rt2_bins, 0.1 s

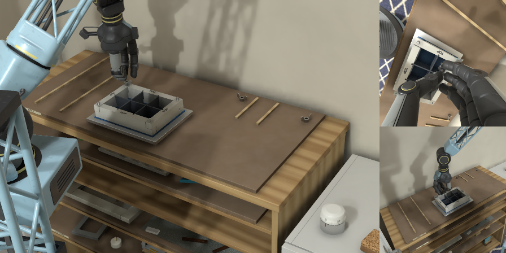R 689 -24 146, 15 1 -99, 98 11 15, 0, tips 0 -11 175, 30 8 177, 0 11 178, -30 1 176. Camera -851 -687 1010, 80 25 -54, 25 -97 -6

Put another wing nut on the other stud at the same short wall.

0 114 132 124 129 129 127 255 128 128 128 128 128 128 128 128 128 128 128 128
